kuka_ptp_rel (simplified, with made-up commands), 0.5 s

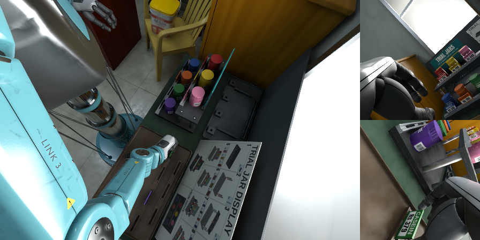R joints -29 53 -39 89 -66 -25 92, 170 -395 894, 15 -31 -94, 90 43 0, 39, tips 15 10 124, 15 84 126, 6 44 74. L joints -26 50 -33 111 2 19 18, 246 141 1079, 42 -52 -75, -48 57 -67, 22, tips 15 -28 125, 21 -65 125, 4 -65 126. Torso joints 609. Base. Camera 85 -481 1578, 27 24 -93, 79 -61 7

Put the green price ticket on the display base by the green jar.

R: GRIP(17.8)
R: SET_thumb({thumb_x 1.4, thumb_y 2.3, thumb_z 0.2})
R: SET_index({index_x 0.9, index_y -1.8, index_z 0.1})
R: SET_middle({middle_x 0.0, middle_y -0.2, middle_z -2.3})
